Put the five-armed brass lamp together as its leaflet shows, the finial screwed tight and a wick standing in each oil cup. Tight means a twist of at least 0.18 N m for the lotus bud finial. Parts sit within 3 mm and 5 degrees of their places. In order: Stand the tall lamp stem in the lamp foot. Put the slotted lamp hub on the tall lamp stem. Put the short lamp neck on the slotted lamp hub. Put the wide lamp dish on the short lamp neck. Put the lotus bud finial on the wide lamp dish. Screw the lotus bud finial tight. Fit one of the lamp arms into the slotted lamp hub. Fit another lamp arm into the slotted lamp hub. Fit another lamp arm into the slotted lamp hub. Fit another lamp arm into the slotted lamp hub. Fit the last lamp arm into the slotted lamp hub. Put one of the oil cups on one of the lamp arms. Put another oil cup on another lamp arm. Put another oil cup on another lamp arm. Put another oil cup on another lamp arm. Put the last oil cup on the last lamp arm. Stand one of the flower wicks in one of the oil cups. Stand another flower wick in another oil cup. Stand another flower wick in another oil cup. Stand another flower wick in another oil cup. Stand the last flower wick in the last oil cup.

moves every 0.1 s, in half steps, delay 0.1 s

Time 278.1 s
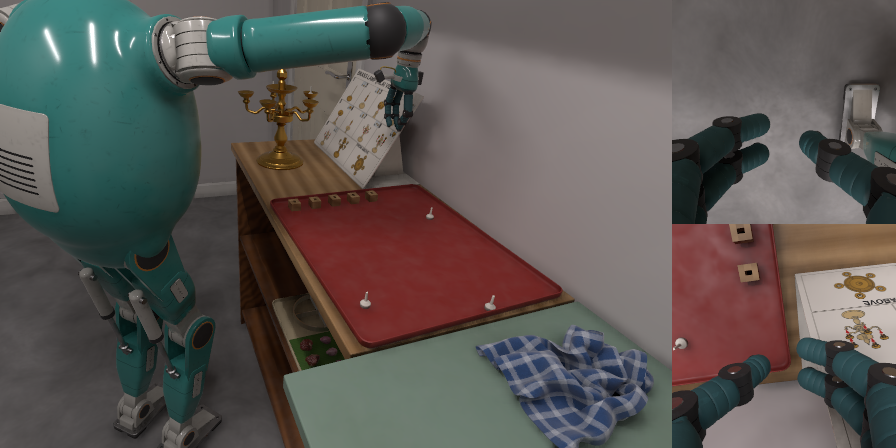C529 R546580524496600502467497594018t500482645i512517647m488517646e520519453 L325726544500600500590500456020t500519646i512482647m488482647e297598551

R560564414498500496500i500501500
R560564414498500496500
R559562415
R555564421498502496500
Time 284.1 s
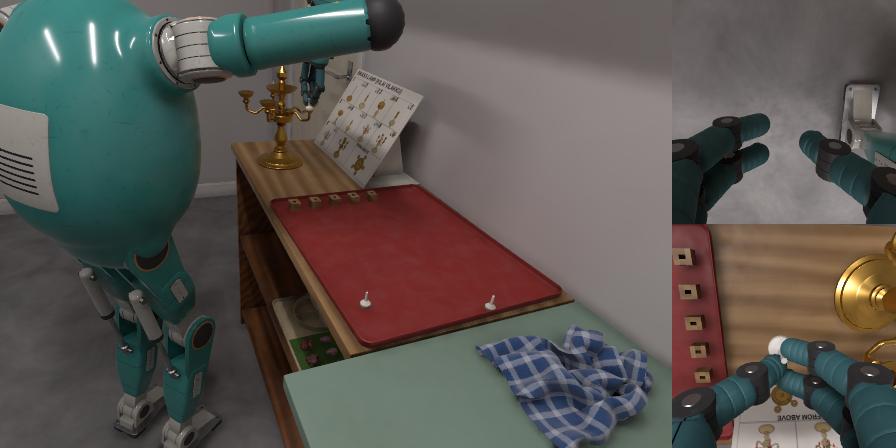C529 R486567533495600505455493589000t500493644i512506647m488502645e519515462 L325726544500600500590500456020t500519646i512482647m488482647e297598551

R404466569502494504500e477490611
R407478576
R409484582502496504500t500506498i500491496
R414492586502494504500
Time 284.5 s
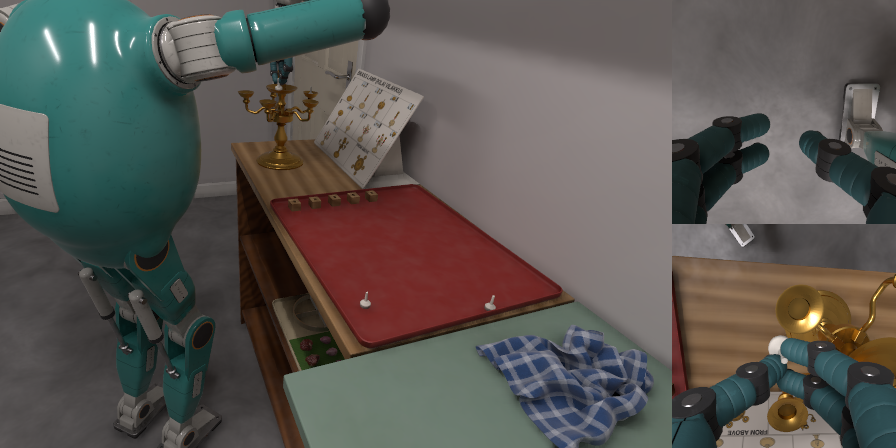C529 R464559548493600505452492587000t500493644i512506647m488502645e514513487 L325726544500600500590500456020t500519646i512482647m488482647e297598551

R418498587503494503500
R426506579503496503500
R440514566e450502566
R463526540503498501500e471506537
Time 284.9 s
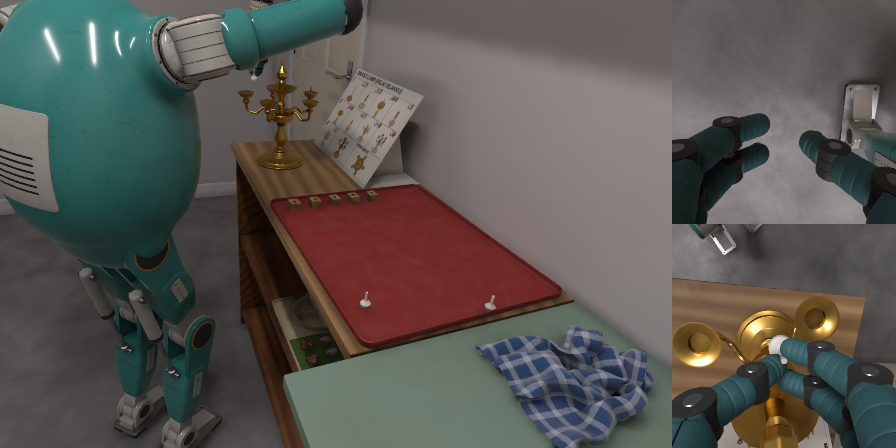C529 R446559567491599506449490585000t500493645i512506647m488502645e501514509 L325726544500600500590500456020t500519646i512482647m488482647e297598551

R484534518
R498522505
R500510500
hold
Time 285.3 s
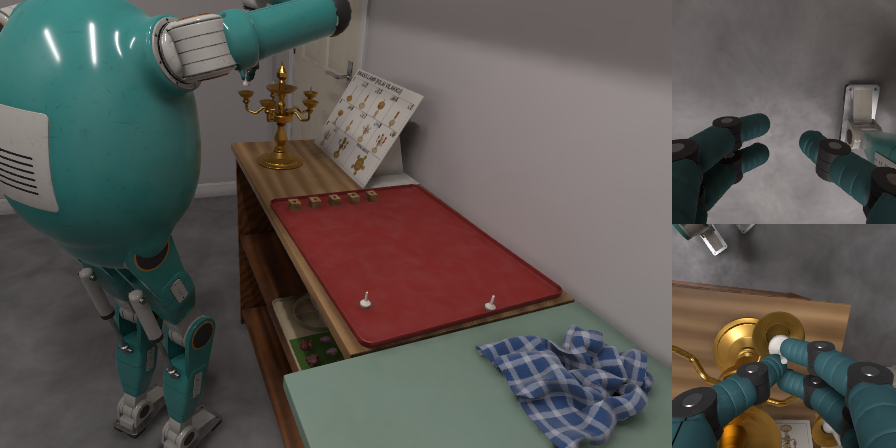C529 R441564572491599507448490585000t500493645i512506647m488502645e497516515 L325726544500600500590500456020t500519646i512482647m488482647e297598551

hold
R501508502497500503500
R501518502494500507500
R501524502496498506500
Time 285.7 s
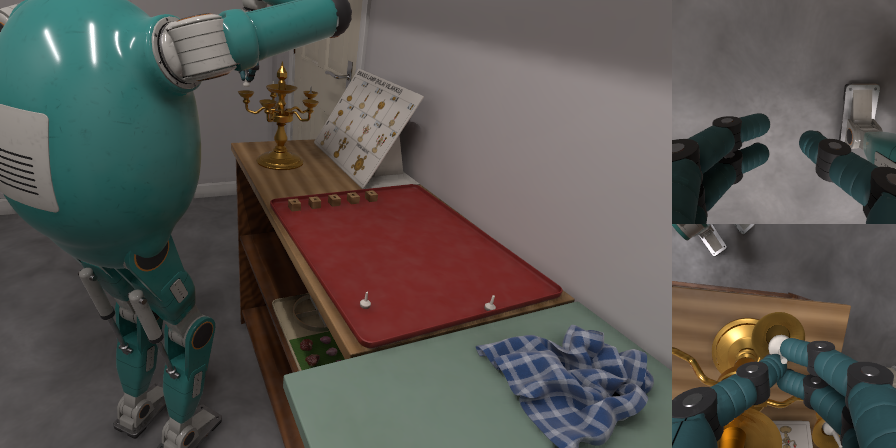C529 R440565572490599506448489585000t500493645i512506647m488502645e498517514 L325726544500600500590500456020t500519646i512482647m488482647e297598551

R500526500
R499522498
R500516500
R502510499
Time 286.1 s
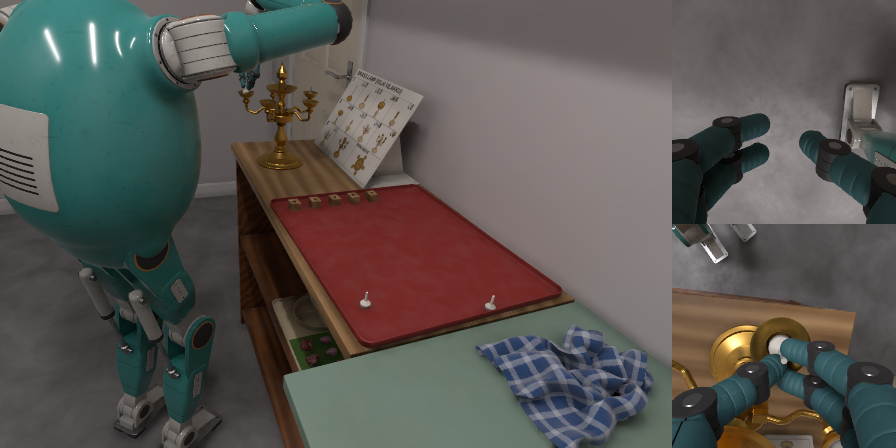C529 R440570572487599504447490584000t500493645i512506647m488502645e498520515 L325726544500600500590500456020t500519646i512482647m488482647e297598551

R500504500
hold
hold
Rt500504498i500493497m500497499
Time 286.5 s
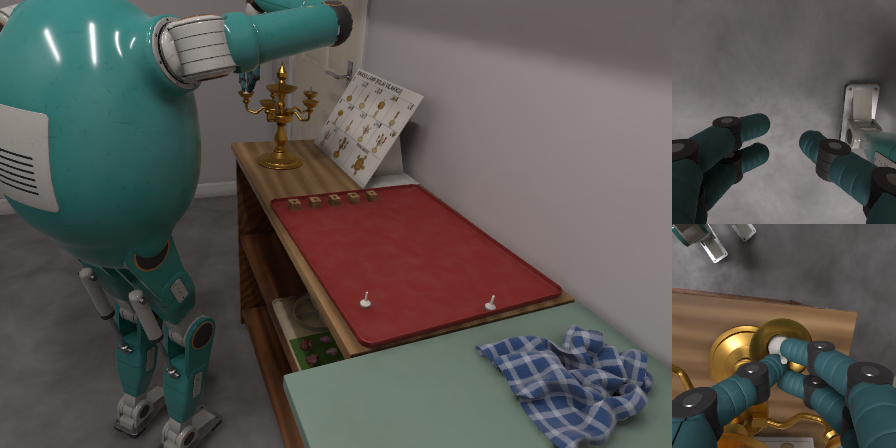C529 R440572572487599504448490584000t500493645i512506647m488502645e498521515 L325726544500600500590500456020t500519646i512482647m488482647e297598551

Rt500502499i500498499m500499500
Rt500499500i500501500m500501500
Rt500498500i500502500m500502500
Rt500497500i500503500m500504500
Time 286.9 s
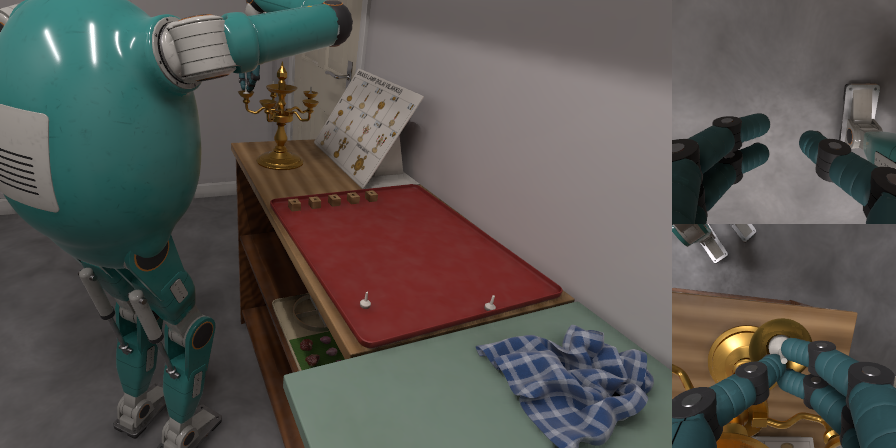C529 R440572572487599504448490585000t500492645i512507647m488503645e498521515 L325726544500600500590500456020t500519646i512482647m488482647e297598551

Rt500496500i500504500m500505500
Rt500493500i500507500m500509501
Rm500508501
Rm500506501
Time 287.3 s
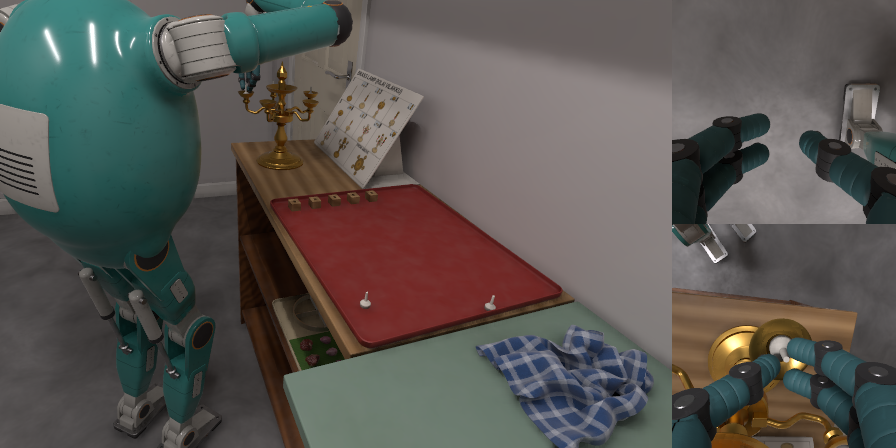C529 R440572572487599504448490584005t500488645i512511647m488508645e498521515 L325726544500600500590500456020t500519646i512482647m488482647e297598551

hold
R502498499m500502500
R504484498
R505468496i500500499m500501500
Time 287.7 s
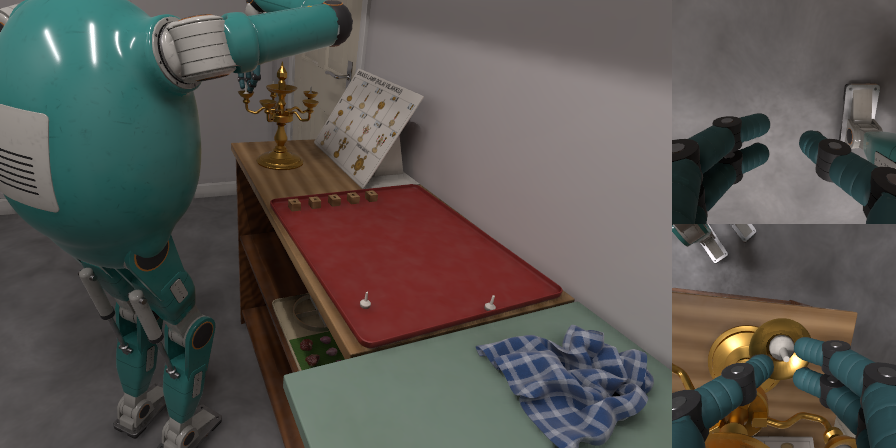C529 R441571572487599504448490585014t500484645i512515647m488514646e499521515 L325726544500600500590500456020t500519646i512482647m488482647e297598551

R512460484
R521464469
R530478449
R535492436
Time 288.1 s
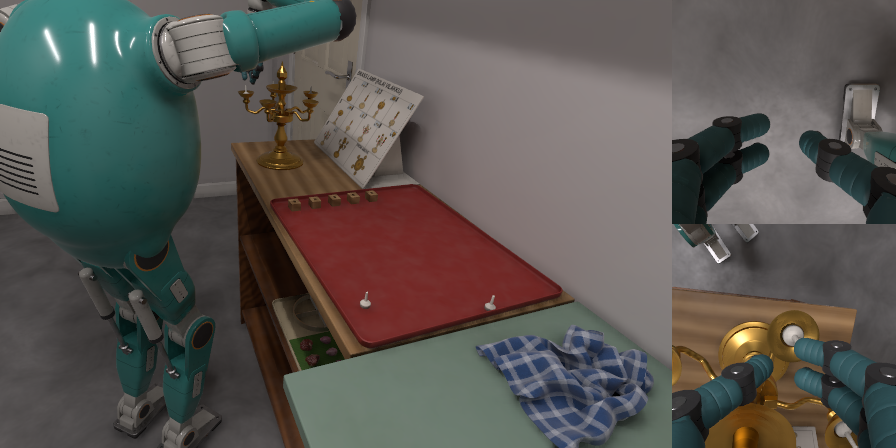C529 R443564569487599504448489585014t500484645i512515646m488515646e501517511 L325726544500600500590500456020t500519646i512482647m488482647e297598551

R530500443e534494448
R519502463
R510500483
hold
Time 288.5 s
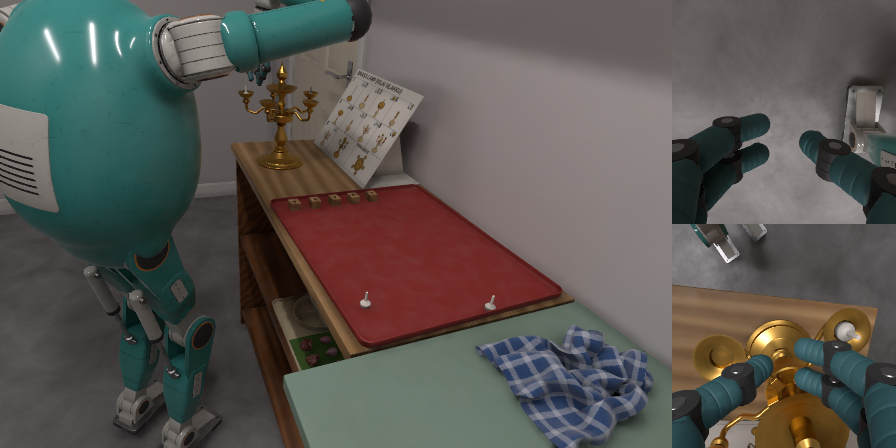C529 R450563557487599505448489585014t500484645i512515646m488515646e508516500 L325726544500600500590500456020t500519646i512482647m488482647e297598551

hold
hold
B499498498
B497493494
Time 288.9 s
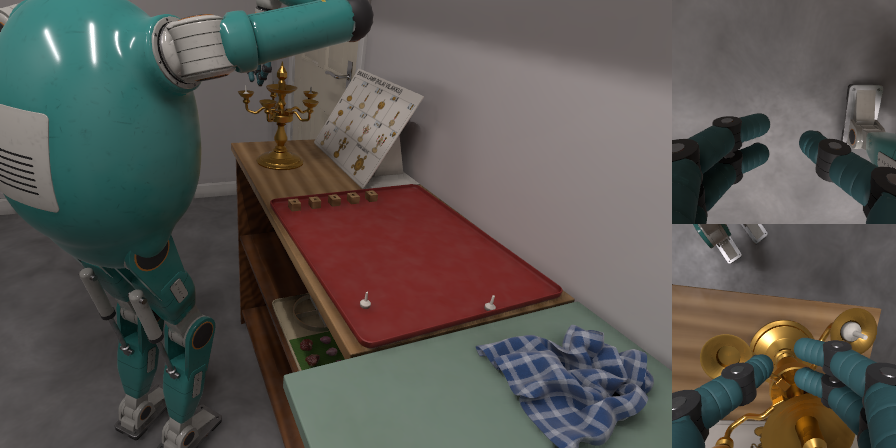C529 R450563557487599504448490585014t500484645i512515646m488515646e508516500 L325726544500600500590500456020t500519646i512482647m488482647e297598551

B494486489
B491480483
B489474478
B488470475
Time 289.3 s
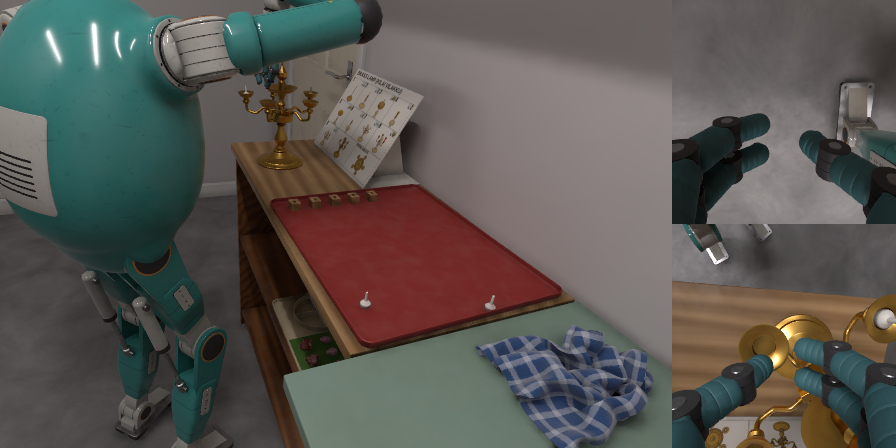C529 R458563548487599505451490587014t500484645i512515646m488515646e513516491 L332726541500600500588500452020t500519646i512482647m488482647e304598549

B487468474
B486468473
B487470475
B488474478
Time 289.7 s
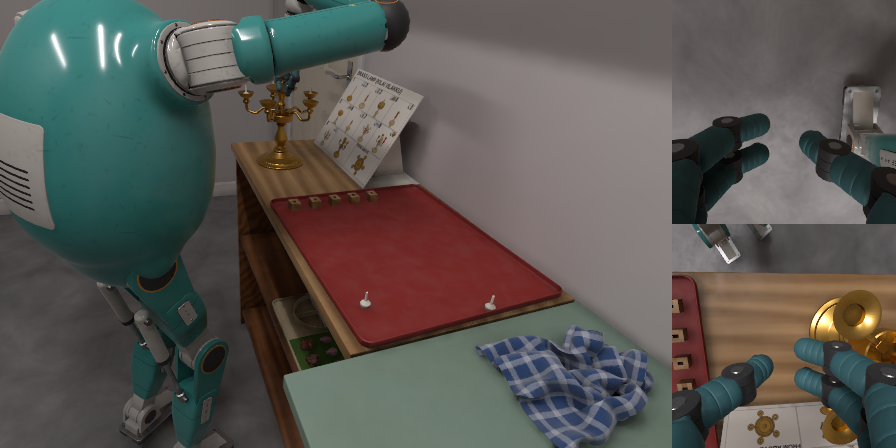C529 R473563530487599506458489590014t500484645i512515646m488515646e523516469 L347726533500600500584500445020t500519646i512482647m488482647e319598544

B491479482
B494486487
B497493493
hold
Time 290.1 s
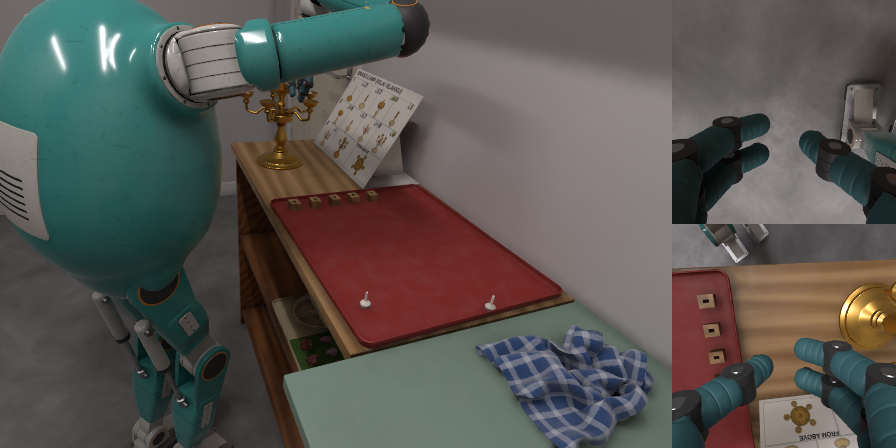C529 R482563518488599507463489592014t500484645i512515646m488515646e529516453 L356726528500600500581500441020t500519646i512482647m488482647e330598539

hold
hold
hold
hold
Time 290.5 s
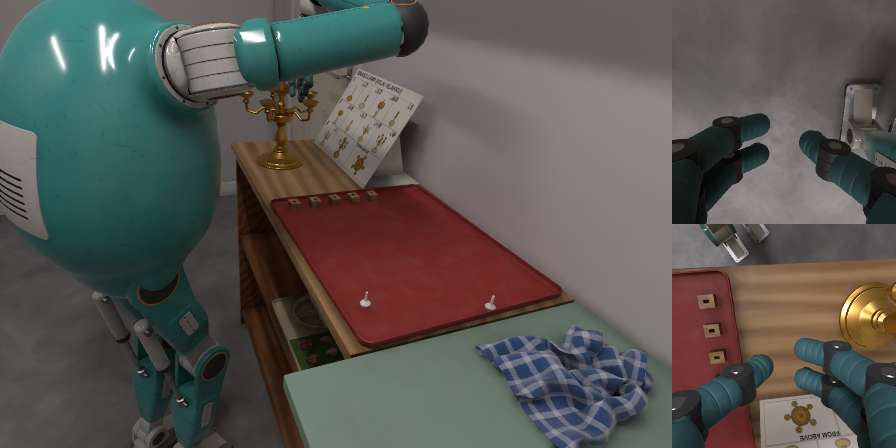C529 R481563519488599506463490592014t500484645i512515646m488515646e529516453 L356726528500600500581500441020t500519646i512482647m488482647e330598539

R513504484500494500500
R528510467501488497500m500501500
R546522443501482497500
R562532424499476498500
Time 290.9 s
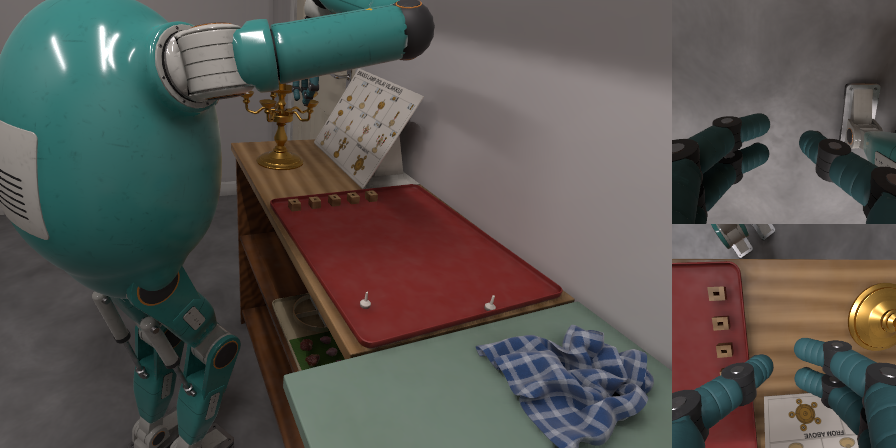C529 R485564514488599506457490590014t500484645i512515646m488515646e531517448 L356726528500600500581500441020t500519646i512482647m488482647e330598539

R573536415498472497500
R574538412499472496500t500499500i500501500
R574538412499472496500e501498386
R575538411499470496500e490490389
